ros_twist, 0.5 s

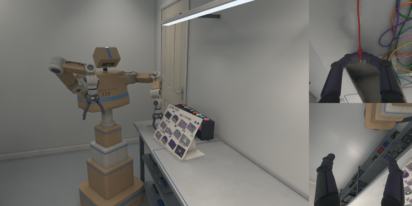R 338 -321 269, 0 0 -100, 0 100 0, 126, tips 0 -74 146, 0 74 147. L 444 205 45, 4 3 -100, 58 81 4, 4, tips 0 10 145, 0 -11 145. Base. Camera 1548 -1019 699, -66 71 -25, 73 68 0

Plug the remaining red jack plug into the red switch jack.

right_twist: {linear: {x: 0.000, y: 0.000, z: 0.000}, angular: {x: 0.00, y: 0.00, z: 0.00}}
right_gripper: {position: 0.126}
right_thumb: {thumb_x: 0.000, thumb_y: 0.000, thumb_z: 0.000}
right_index: {index_x: 0.000, index_y: 0.000, index_z: 0.000}
left_twist: {linear: {x: -0.047, y: 0.078, z: 0.141}, angular: {x: -0.10, y: -0.01, z: 0.69}}
left_gripper: {position: 0.000}
left_thumb: {thumb_x: 0.000, thumb_y: 0.000, thumb_z: 0.000}
left_index: {index_x: 0.000, index_y: 0.000, index_z: 0.000}
cmd_vel: {linear: {x: 0.000, y: 0.000}, angular: {z: 0.000}}
